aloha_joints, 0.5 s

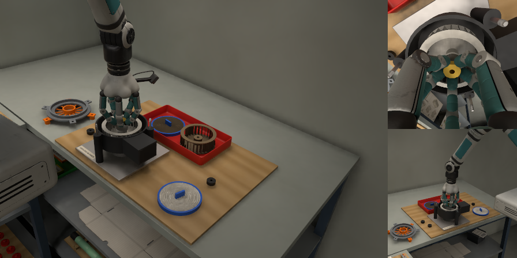R joints -18 41 108 0 31 -167, 541 152 127, 0 -1 -100, -100 -8 0, 22, tips 0 -19 146, 18 -6 146, 11 15 146, -12 16 146, -18 -6 146. Torso joints 849. Base. Camera -59 -485 652, 71 46 -53, 58 -81 7
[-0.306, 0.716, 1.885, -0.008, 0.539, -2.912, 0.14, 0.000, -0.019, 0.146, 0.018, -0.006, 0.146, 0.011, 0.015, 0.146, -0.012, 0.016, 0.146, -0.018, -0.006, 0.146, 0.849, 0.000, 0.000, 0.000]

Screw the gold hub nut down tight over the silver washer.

[-0.306, 0.734, 1.881, -0.009, 0.524, -2.911, 0.04, 0.000, -0.012, 0.143, 0.011, -0.003, 0.142, 0.007, 0.009, 0.143, -0.006, 0.006, 0.140, -0.010, -0.004, 0.142, 0.849, 0.000, 0.000, 0.000]
